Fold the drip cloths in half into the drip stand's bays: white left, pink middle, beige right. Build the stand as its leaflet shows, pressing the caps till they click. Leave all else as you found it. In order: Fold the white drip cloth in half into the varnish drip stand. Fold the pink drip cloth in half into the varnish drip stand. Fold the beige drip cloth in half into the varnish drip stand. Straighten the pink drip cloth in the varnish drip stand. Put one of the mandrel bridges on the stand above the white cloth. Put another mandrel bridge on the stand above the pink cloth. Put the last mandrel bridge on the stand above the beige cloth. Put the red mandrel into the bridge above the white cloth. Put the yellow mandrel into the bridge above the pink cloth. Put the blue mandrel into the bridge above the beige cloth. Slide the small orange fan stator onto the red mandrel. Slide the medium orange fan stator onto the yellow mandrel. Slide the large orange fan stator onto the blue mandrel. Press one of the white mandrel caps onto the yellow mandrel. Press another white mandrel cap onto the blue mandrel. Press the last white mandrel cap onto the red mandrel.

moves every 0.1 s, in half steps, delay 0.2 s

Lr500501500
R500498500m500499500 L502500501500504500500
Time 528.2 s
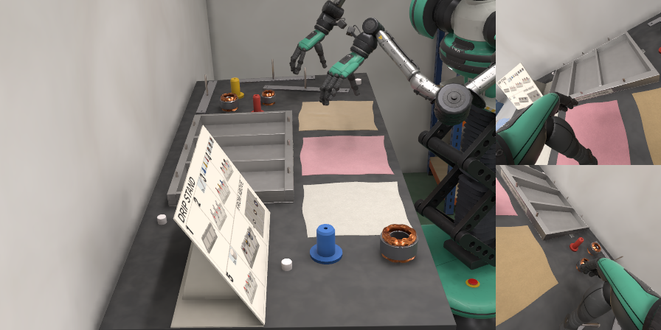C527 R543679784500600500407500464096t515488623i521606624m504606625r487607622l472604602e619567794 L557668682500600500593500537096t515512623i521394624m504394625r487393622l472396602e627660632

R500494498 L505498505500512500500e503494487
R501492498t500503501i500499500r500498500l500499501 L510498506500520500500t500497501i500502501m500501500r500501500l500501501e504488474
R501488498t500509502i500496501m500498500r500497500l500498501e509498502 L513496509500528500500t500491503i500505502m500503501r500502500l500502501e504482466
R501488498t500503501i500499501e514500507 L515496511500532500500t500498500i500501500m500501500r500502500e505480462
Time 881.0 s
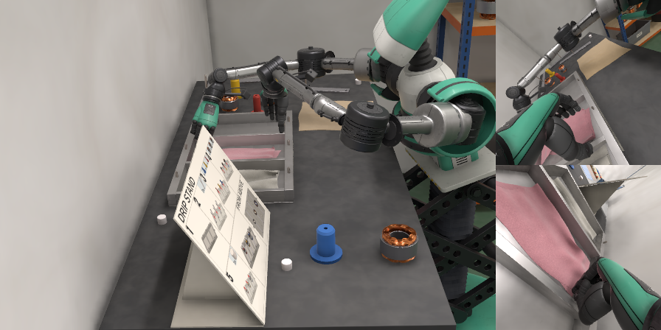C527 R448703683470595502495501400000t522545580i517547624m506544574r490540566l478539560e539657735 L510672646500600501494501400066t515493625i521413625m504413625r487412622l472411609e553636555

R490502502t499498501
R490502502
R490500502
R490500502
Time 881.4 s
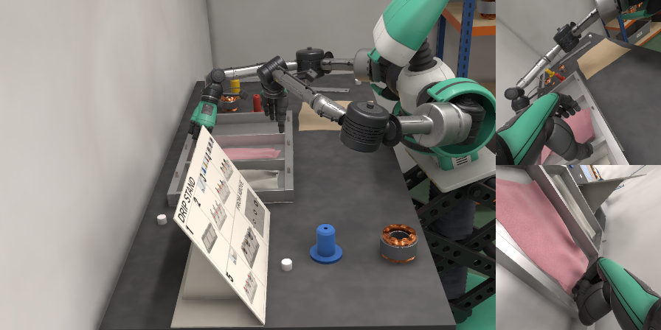C527 R446703682470595502494501400000t521544580i517547624m506544574r490540566l478539560e538657733 L510672646500600500494500400066t515493625i521413625m504413625r487412622l472411609e553636555

R490500502
R492502500
R492502500
R492500500
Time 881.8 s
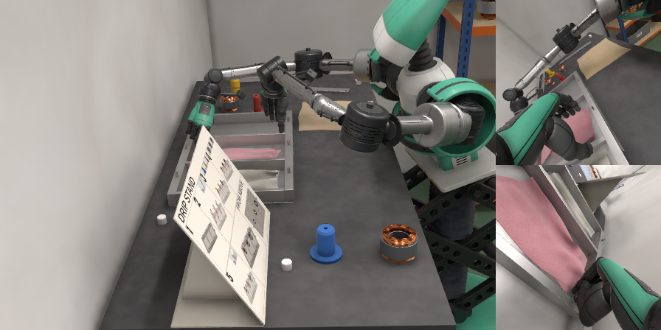C527 R444703683470595502494501400000t521544580i517547624m506544574r490540566l478539560e536657731 L510672646500600500494500400066t515493625i521413625m504413625r487412622l472411609e553636555

Rt500500501
R498500500
hold
hold
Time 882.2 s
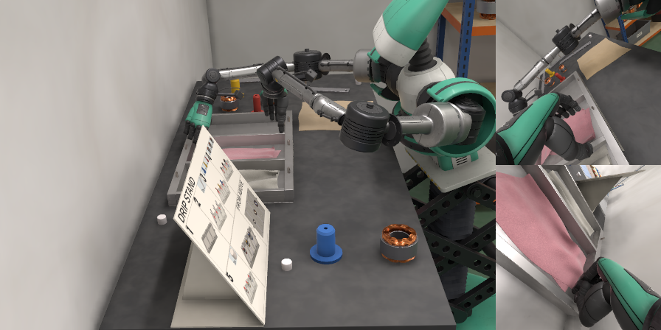C527 R443703682470595502494501400000t521543581i517547624m506544574r490540566l478539560e536657729 L510672646500600500494500400066t515493625i521413625m504413625r487412622l472411609e553636555

R502498500504500501500
R506494499508500500500
R508492498512498499500
R512492497516498500500t500501499
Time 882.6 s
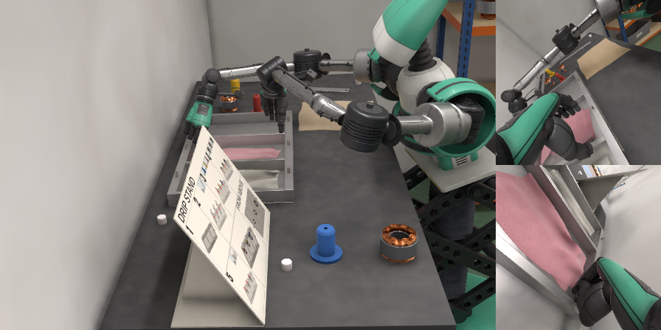C527 R443703683469595504494503400000t521544581i517547624m506544574r490540566l478539560e536657729 L510672646500600500494500400066t515493625i521413625m504413625r487412622l472411609e553636555

R511492495518498499500
R511496495520500499500
R511500495520500499500
R512502497518500499500
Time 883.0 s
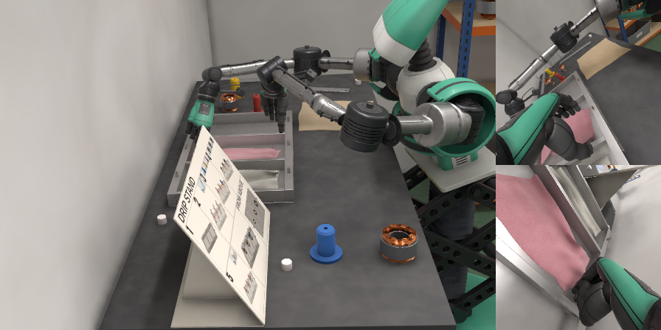C527 R446702682470594517496517402000t521544580i517547624m506544574r490540566l478539560e535654729 L510672646500600500494500400066t515493625i521413625m504413625r487412622l472411609e553636555

R510506498518500499500
R509508496518500499500
R507508496514500498500
R506506499510500499500
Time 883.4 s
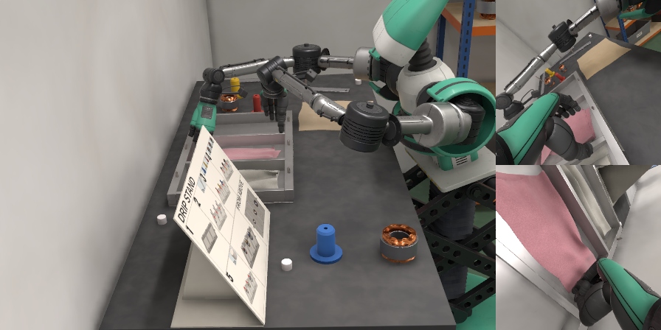C527 R448703682470590530496531405000t521544580i517547624m506544574r490540566l478539560e535652728 L510672646500600500494500400066t515493625i521413625m504413625r487412622l472411609e553636555

R504504499506500500500
hold
hold
hold
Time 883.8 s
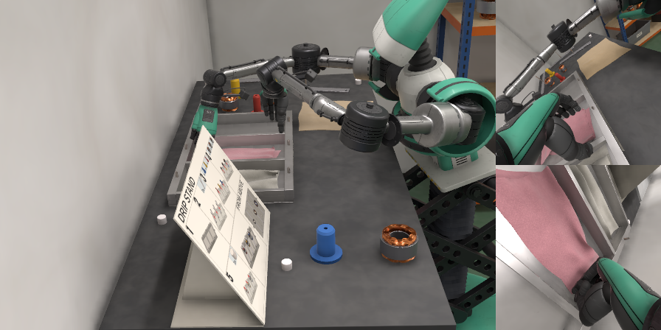C527 R449704682470589535496536407000t521544580i517547624m506544574r490540566l478539560e534651727 L510672646500600500494500400066t515493625i521413625m504413625r487412622l472411609e553636555

R500502500
R500506500
R500506502
R500504502
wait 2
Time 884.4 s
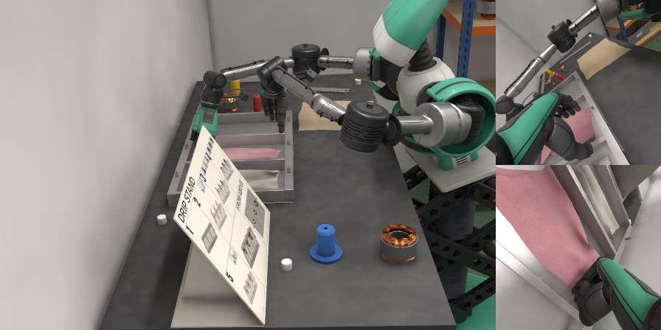C527 R448705682470589535496535407000t521544580i517547624m506544574r490540566l478539560e534652727 L510672646500600500494500400066t515493625i521413625m504413625r487412622l472411609e553636555

R502500500
hold
R500500500
hold
R499502502
Ri500502501
R499504502
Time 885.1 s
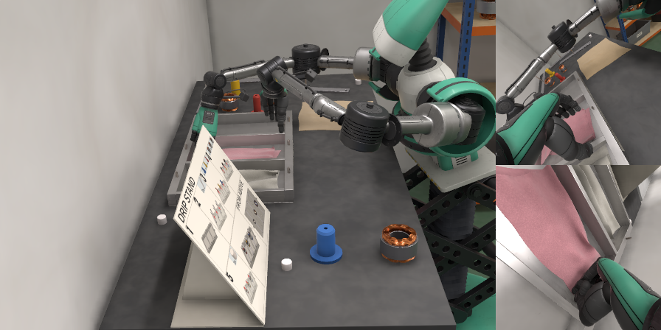C527 R448705682470589535496535407000t521544580i517547624m506544574r490540566l478539560e534652727 L510672646500600500494500400066t515493625i521413625m504413625r487412622l472411609e553636555

hold
Ri499503501
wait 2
R499504502i499504501
R497504503
R494504501i499505501
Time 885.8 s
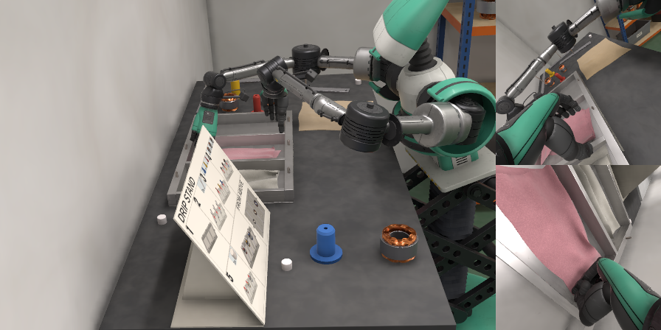C527 R448705683470589535496535407000t521544580i517546624m506544574r490540566l478539560e534652727 L510672646500600500494500400066t515493625i521413625m504413625r487412622l472411609e553636555

R492502502
R492502500
R490502501
R490502501i499506502
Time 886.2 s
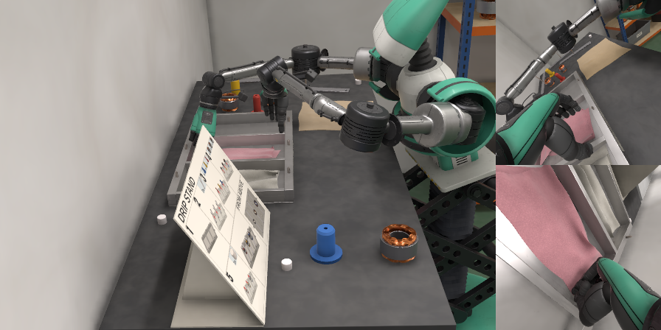C527 R447705683470589535496535407000t521544580i518546624m506544574r490540566l478539560e534652726 L510672646500600500494500400066t515493625i521413625m504413625r487412622l472411609e553636555

R490502501
R489502499i499507502
R489502499
R489502499i499507502
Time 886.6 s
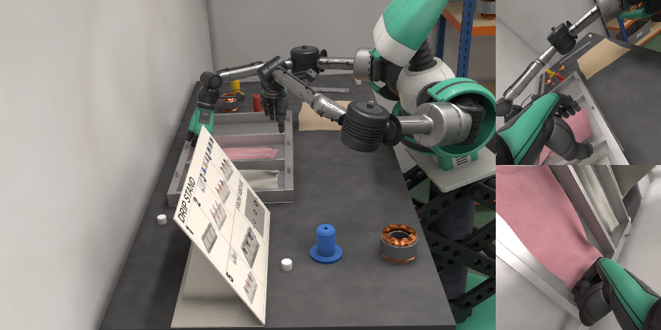C527 R445705683470589535496535407000t521544580i517547624m506544574r490540566l478539560e533652723 L510672646500600500494500400066t515493625i521413625m504413625r487412622l472411609e553636555

R490504501r500500501
R490504501
R492504502i499504501
R494504501
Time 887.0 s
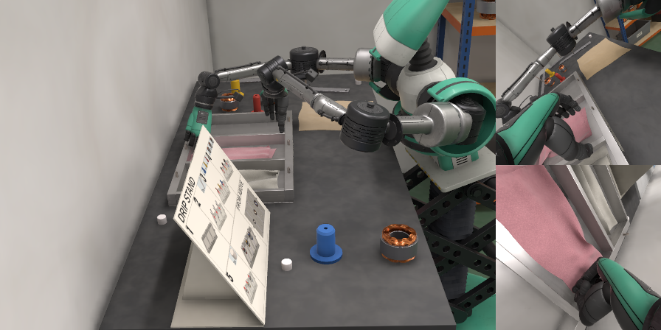C527 R443705682470589534496535406000t521544580i517549625m506544574r490540566l478539560e532652721 L510671646500600500494500400066t515493625i521413625m504413625r487412622l472411609e553636555

R496504501i499503501
R496504501
hold
Ri499502500
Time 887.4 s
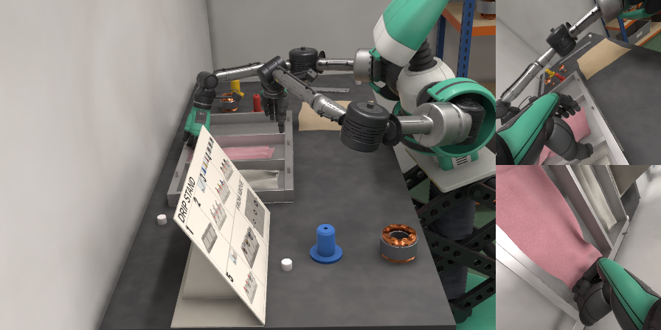C527 R442705682470589534496535406000t521544580i517550625m506544574r490540566l478539560e532652720 L510672646500600500494500400066t515493625i521413625m504413625r487412622l472411609e553636555

Rr500501501
L498500500
Ri500500501 L493502506
L489504513498500500500
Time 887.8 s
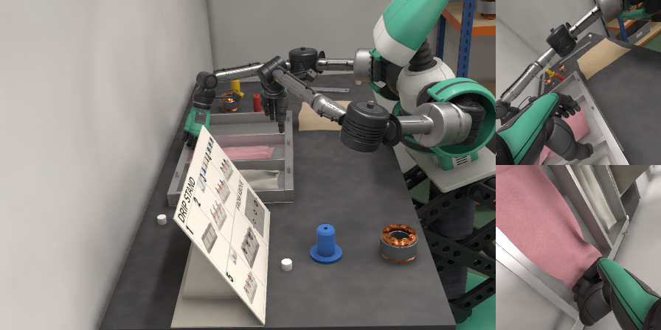C527 R442705682470589534496535406000t521544580i517550625m506544574r490540566l478539560e531652720 L510672646500600500495500400066t515493625i521413625m504413625r487412622l472411609e553636555

Ri500499500 L483506521496500499500
L478508526494500500500
Ri500499500 L474512527494500501500
L474512527494500501500
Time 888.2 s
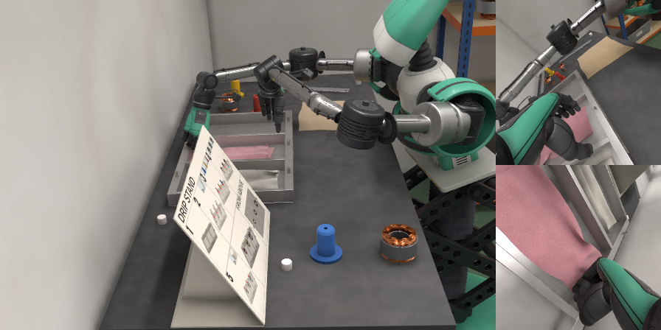C527 R442705682470589534496535406000t521544580i517550625m506543574r490540566l478539560e531652720 L507672649501600498494498400066t515493625i521413625m504413625r487412622l473411609e551636558

Ri500499500 L476514527492500502500
L476516529492500502500
Ri500499500r500500499 L476518527494500501500e491494544
L477520524494500501500e491496544
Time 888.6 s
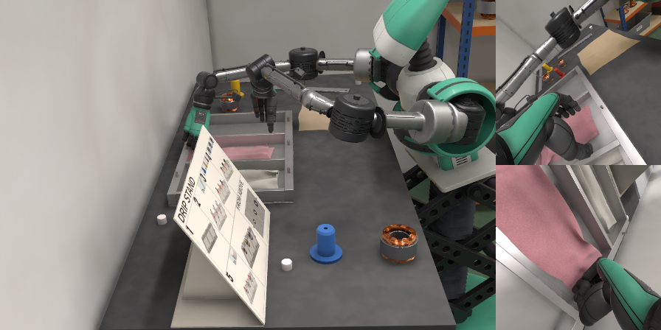C527 R442705682470589534496535406000t521544580i517549625m506543574r490540566l478539560e532652720 L501676656500600492494492400066t515493625i521413625m504413625r487412622l473411609e547636570

L477520524494500501500
L479522524492500500500
Rr500500501 L481524523492500500500
L481526523492500502500
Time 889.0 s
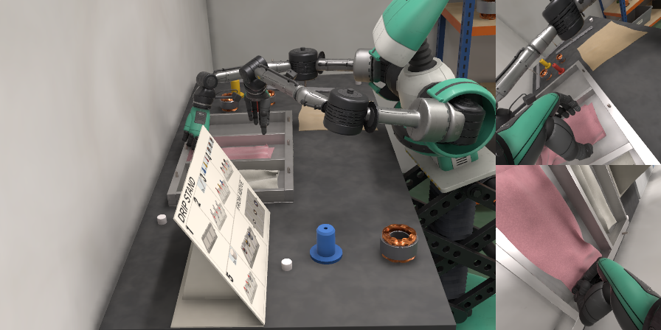C527 R442705682470589534496535406000t521544580i517547624m506543574r490540565l478539560e531653720 L497680660499599488494488401066t515493625i521413625m504413625r487412622l473411609e546636577

L483528521492500502500
R500504502 L485528520492500502500
L484530519492500502500
L486534516492502502500
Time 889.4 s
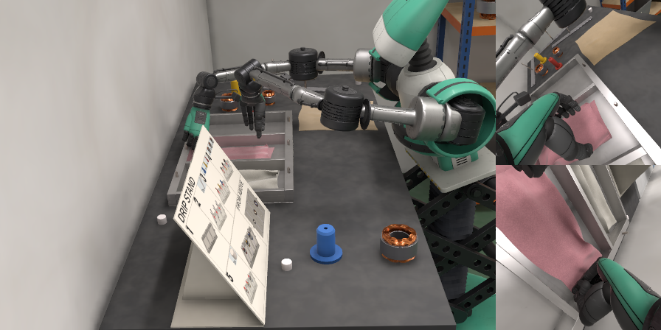C527 R442705682470589534496535406000t521544580i517547624m506543574r490540566l478539560e531653720 L493686665499598481494481402066t515493625i521413625m504413625r487412622l473411609e545639590

L489536513
L492536510498500500500
L493536506
L493536506
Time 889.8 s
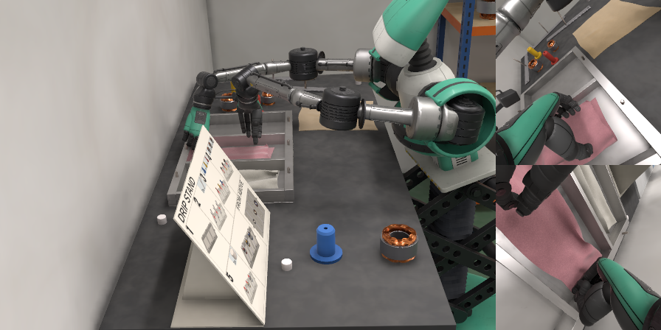C527 R442705682470589534496535406000t521544580i517547624m506543574r490540566l478539560e531653720 L490694668499597478493478403066t515493625i521413625m504413625r487412622l473411609e545643597

L495530503
L497522503
hold
hold
